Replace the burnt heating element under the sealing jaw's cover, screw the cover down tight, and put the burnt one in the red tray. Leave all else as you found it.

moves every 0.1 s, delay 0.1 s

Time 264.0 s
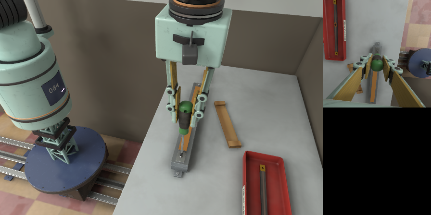C543 R516592346500600500404500527032e437438400

R500503500500522499500
R500502500500534500500
R501502500500540500500
R501502500500541500500
R500502500500540500500
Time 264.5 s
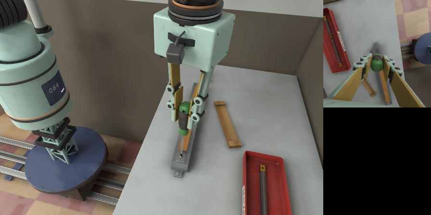C543 R516593346500600500427500568032e438438400

R500502500501541499500
R500502500500541500500
R500502501500541500500
R501502501500541500500
R501502500501541500500
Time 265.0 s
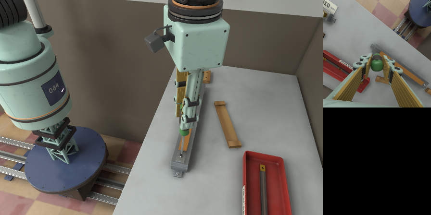C543 R516593347500600499484501599032e437438400

R501502499501541499500
R501502499501541499500
R501502500501541499500
R501502500501541500500
R501502500501541500500
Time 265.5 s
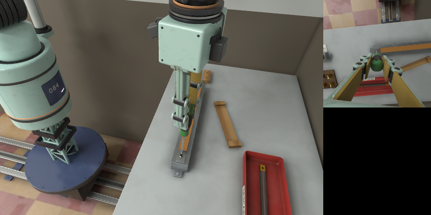C543 R516593346500600499554500584032e438438400

R500502500500541499500
R500502500500540499500
R500502500500541499500
R501502500501541499500
R500502500500541499500
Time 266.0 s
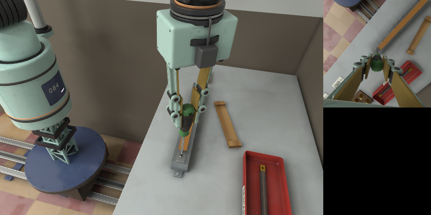C543 R516593346499600499596501527032e438438400

R500502499500540499500
R500502499500541499500
R500502499500541499500
R500502500500541499500
R500502500500541499500
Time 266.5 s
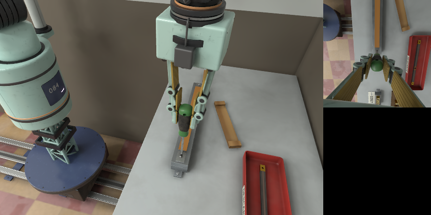C543 R516593346499600500590501456032e438438399

R500502500500541499500
R500502499500541499500
R500502500500541500500
R500502500500541500500
R500502500500541500500
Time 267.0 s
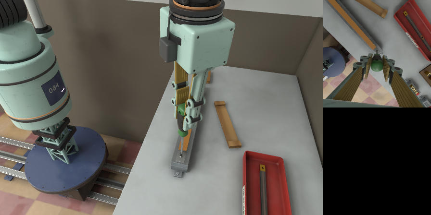C543 R516593346500600500537500407032e438438399

R499502500500541500500
R500502500500540500500
R500502500500533500500
R500502500500525500500
R499502500500514499500
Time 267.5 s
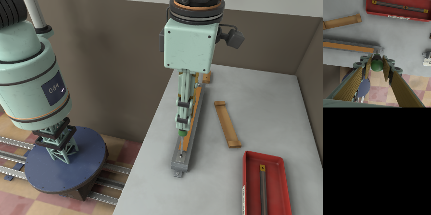C543 R516593346499600500470500405032e438438399

hold
hold
hold
R501500500501493501500
R501498500500485501500
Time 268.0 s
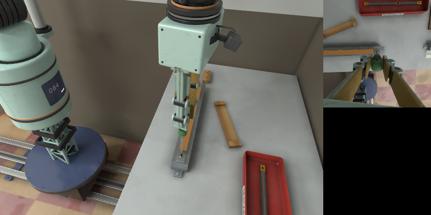C543 R516593346500600500458500409032e437438399

R501498499500473500500
R500498500500464500500
R500499500500458500500
R500500500500458500500
R501500500500458500500
